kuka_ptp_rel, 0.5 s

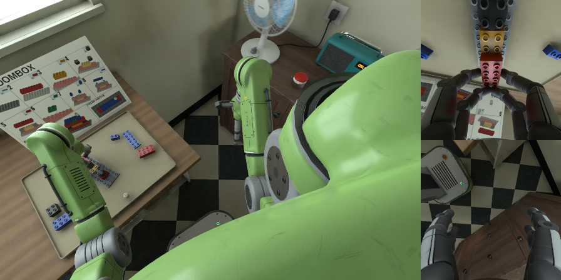R joints 27 -40 75 84 109 162 108, 360 -331 917, 3 1 -100, 89 -45 2, 126, tips 18 -74 147, 18 74 147, -18 74 147, -18 -74 147. L joints -2 4 22 91 128 117 79, 578 232 874, 37 21 -91, -49 87 0, 28, tips 19 22 146, 18 -23 146, -18 -6 146, -18 7 146. Torso joints 710. Base. Camera 86 -35 1537, 39 -25 -89, -54 -84 0

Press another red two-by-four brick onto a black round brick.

R: PTP_REL {A1 0.07, A2 -0.03, A3 -0.19, A4 0.22, A5 0.11, A6 -0.09, A7 0.03}
L: PTP_REL {A1 -1.00, A2 -1.06, A3 3.84, A4 1.71, A5 -2.73, A6 6.14, A7 -6.43}
L: GRIP(55.3)
L: SET_thumb({thumb_x 0.0, thumb_y 14.9, thumb_z 0.4})
L: SET_index({index_x 0.0, index_y -16.0, index_z 0.8})
L: SET_middle({middle_x 0.0, middle_y -23.4, middle_z 1.2})
L: SET_ring({ring_x 0.0, ring_y 23.1, ring_z 1.2})
